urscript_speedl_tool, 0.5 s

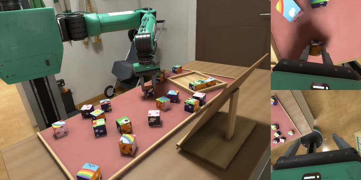R -501 55 373, 0 100 0, -89 0 -46, 110. L 23 340 772, 1 100 1, -98 1 -21, 39. Base. Camera 385, -4 41 91, 99 11 0

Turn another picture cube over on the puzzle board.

speedl(in_tool([0.000, 0.000, 0.000, 0.00, 0.00, 0.00]), a=5) # right
rq_move(0) # right
speedl(in_tool([0.000, -0.001, -0.053, 0.00, 0.00, 0.00]), a=5) # left
rq_move(174) # left
set_base([0.000, 0.000, 0.000])
